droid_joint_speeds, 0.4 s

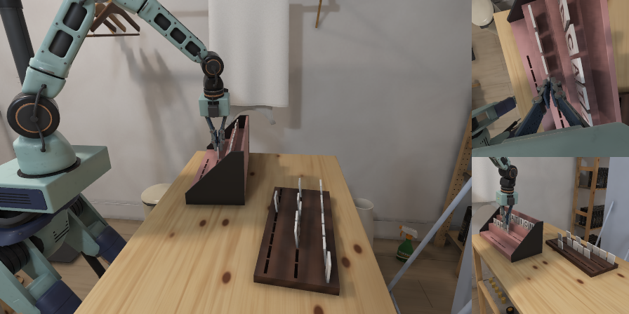R joints -39 28 -7 105 17 44 -74, 426 311 122, -1 17 -99, 100 8 0, 4. Torso joints 334. Base. Camera 647 -647 482, -15 91 -38, 99 15 -3

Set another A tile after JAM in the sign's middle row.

[0.01, 0.01, 0.01, 0.01, 0.01, -0.02, -0.01, 1.00, 0.000, 0.000, 0.000, 0.000]
